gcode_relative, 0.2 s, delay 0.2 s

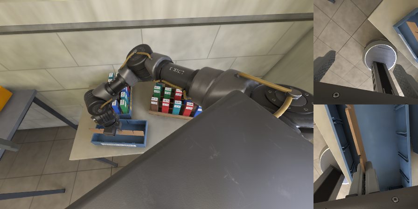R 443 11 947, 3 2 -100, 79 -61 1, 3. L 430 330 1237, 0 0 -100, 0 -100 0, 110. Base. Head -35 57. Camera 107 -40 1619, 44 -31 -84, -57 -82 0

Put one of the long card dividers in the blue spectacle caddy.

T1 G91 G1 X-0.1 Y-0.6 Z-5.9 A0.0 B0.0 C0.0 S0.0
